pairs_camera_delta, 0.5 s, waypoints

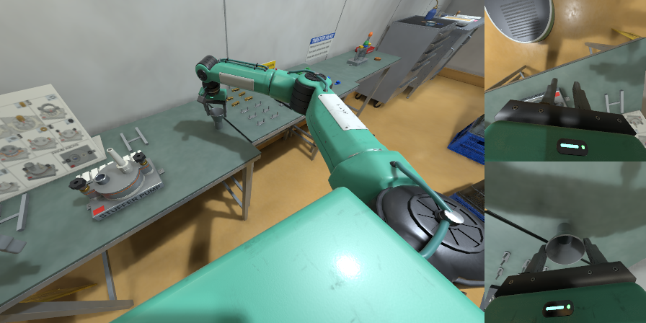R -121 -229 770, 2 52 85, -99 -11 9, 73. L -454 164 306, 0 64 77, -99 9 -8, 32. Base. Camera 526, 0 -64 -77

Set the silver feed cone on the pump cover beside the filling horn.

R: position x=+0 y=+0 z=+0 rotation rx=-0.2 ry=+0.0 rz=-0.1 grip=-10 | L: position x=-3 y=+26 z=+10 rotation rx=-0.3 ry=-0.3 rz=-0.5 | base forward=+0 left=+0 turn_left=+0.0
